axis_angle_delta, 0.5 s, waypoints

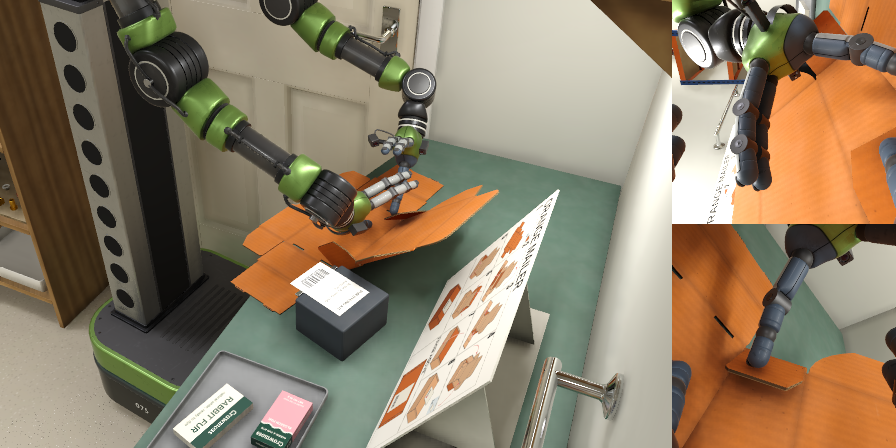R 561 14 78, 22 93 -31, 50 16 85, 126, tips 0 -73 147, 12 74 147, -12 74 147. L 559 42 118, 24 -97 -8, 7 10 -99, 126, tips 0 74 146, 12 -74 147, -12 -74 147. Base. Camera 1040 -990 908, -40 67 -62, 85 52 2

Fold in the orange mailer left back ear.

right position: -0.5 -0.1 -1.3; rotation: -0.41 -0.91 0.09 1.4; thumb: 0.0 -3.0 -2.0; index: 0.0 0.0 0.0; middle: 0.0 0.0 0.0
left position: 0.2 0.0 -0.1; rotation: -0.24 0.94 -0.25 0.1; thumb: 0.0 0.2 0.0; index: 0.0 0.0 0.0
base: 0.0 0.0 0.0
